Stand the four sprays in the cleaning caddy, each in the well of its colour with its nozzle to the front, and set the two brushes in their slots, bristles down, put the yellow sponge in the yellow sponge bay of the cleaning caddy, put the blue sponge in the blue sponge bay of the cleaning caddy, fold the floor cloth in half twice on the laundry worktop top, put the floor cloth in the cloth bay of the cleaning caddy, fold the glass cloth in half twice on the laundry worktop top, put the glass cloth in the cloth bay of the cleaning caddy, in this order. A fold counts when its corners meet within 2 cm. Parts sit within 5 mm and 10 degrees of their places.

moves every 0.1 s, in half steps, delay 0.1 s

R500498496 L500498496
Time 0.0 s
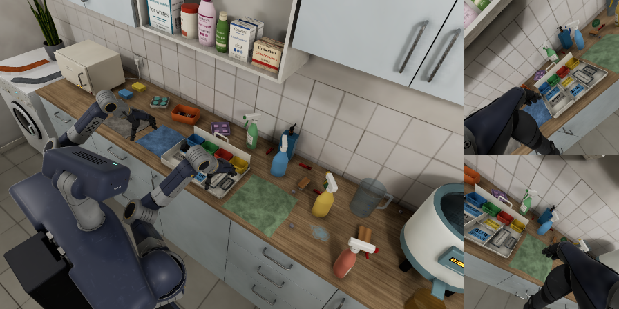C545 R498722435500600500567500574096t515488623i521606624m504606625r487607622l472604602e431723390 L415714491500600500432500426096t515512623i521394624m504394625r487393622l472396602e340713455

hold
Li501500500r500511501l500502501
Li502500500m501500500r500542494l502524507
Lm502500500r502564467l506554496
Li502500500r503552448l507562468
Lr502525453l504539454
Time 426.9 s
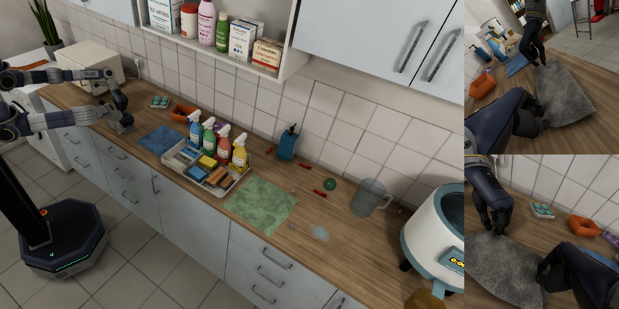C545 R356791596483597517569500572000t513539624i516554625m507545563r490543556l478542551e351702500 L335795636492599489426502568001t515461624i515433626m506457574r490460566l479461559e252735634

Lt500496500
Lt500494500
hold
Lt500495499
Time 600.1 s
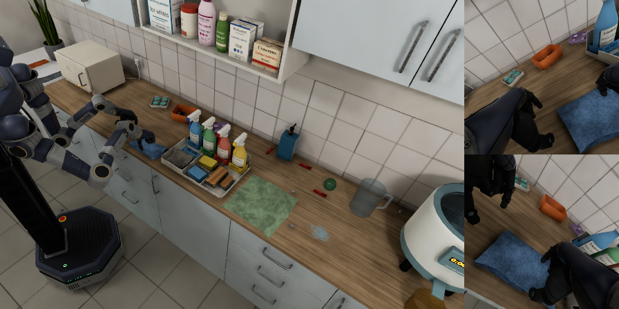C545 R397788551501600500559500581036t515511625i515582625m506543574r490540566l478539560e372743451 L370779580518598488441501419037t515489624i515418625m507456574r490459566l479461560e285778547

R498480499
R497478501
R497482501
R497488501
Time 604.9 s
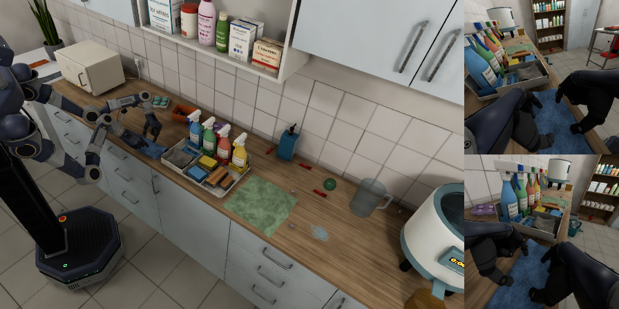C545 R390787552528587540583499444036t515511624i515582625m506543574r490540566l478539560e346769474 L398787564474587459417501555037t515489624i515418625m507456574r490459566l479461560e324751567

hold
hold
R499506497 L499506497
R500514496 L500514496500502500500
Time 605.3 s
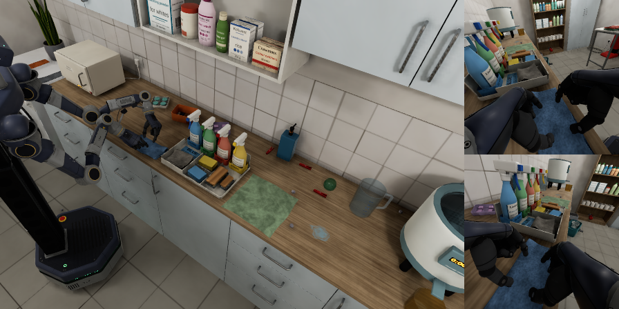C545 R390787552528587540583499444036t515511624i515582625m506543574r490540566l478539560e346769474 L398787564474587459417501555037t515489624i515418625m507456574r490459566l479461560e324751566

R500518496499502502500 L500520496
R499520497 L499520497
R498518499 L496518498
R496516498 L496516498
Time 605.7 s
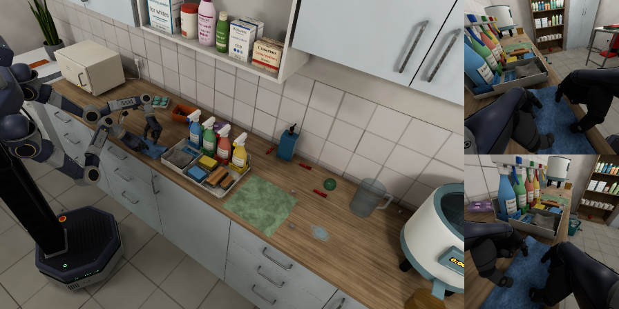C545 R391792552527588539582500443036t515511624i515582625m506543574r490540566l478539560e345770473 L398791563473587459417501556037t515489624i515418625m507456574r490459566l479461560e324751567

R498514499 L498512499
R498512499 L498512499
R498510499 L498510499
R498508499 L498508499
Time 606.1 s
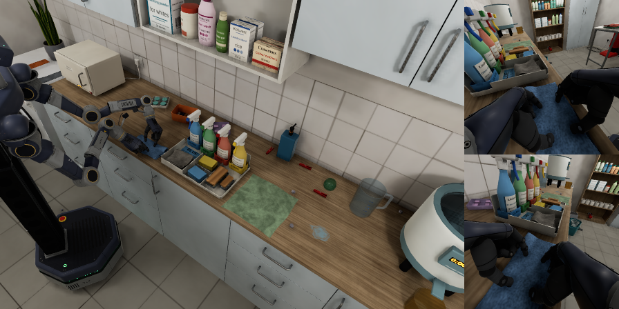C545 R390795552527588540582500443036t515511624i515582625m506543574r490540566l478539560e344770472 L398795563473587459417501556037t515489624i515418625m507456574r490459566l479461560e323752567

R498506499
Rt499500501 L496504498t500500501
Lt500499501
Li500499501
Rt499504500i500496500 Lt499495500i500504500
Ri500495500 Lt499496500i500505500
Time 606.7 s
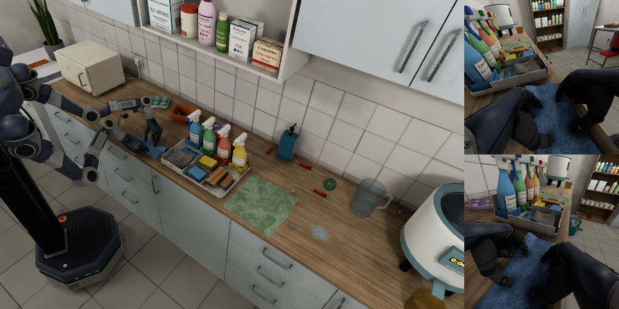C545 R390795552528587540582500443036t515511625i515582625m506543574r490540566l478539560e343771472 L399795563474588459417501556036t516489625i515418625m507456574r490459566l479461560e323751568

hold
Ri500495500 Lt499496500i500505500
Rt500504500i500495500 Li500505500
Lt499496500i500505500
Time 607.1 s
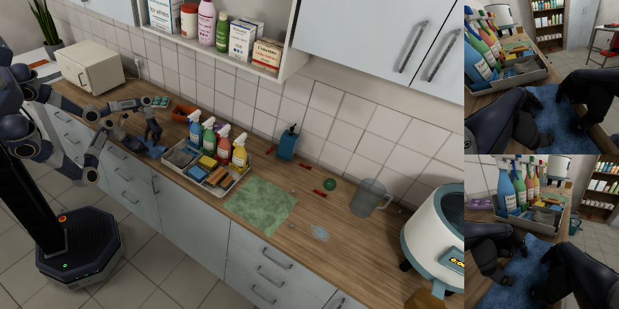C545 R390795552528587540582500443033t516513625i515579625m506543574r490540566l478539560e343771472 L398795563474588459417501556033t516487625i515422625m507456574r490459566l479461560e323751568

Rt499504500i499495500 Lt499496500i500505500
Rt499505500i500495500 Lt499495500i500505500
Ri500495500 Li500505500
Rt499505500i500494500 Lt499495500i500505500
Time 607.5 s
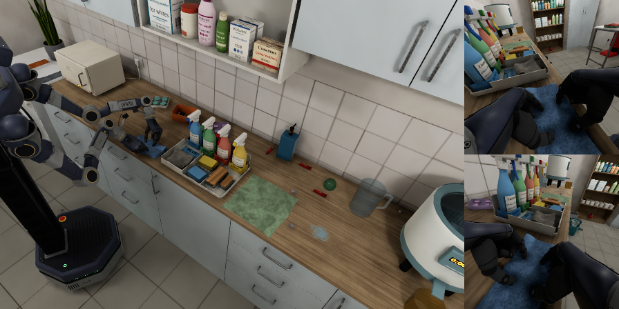C545 R390795552528587540582500443030t516515625i515576626m506543574r490540566l478539560e343771472 L398795563474588459417501556029t516486625i515427626m507456574r490459566l479461560e323751568

Rt499505500 Lt499494500i500505500
Rt499505500i500494500 Lt499494500i500506500
Rt499506499i500494499 Lt498493499i499506499
Rt498506499i499493499 Lt498493499i500506499
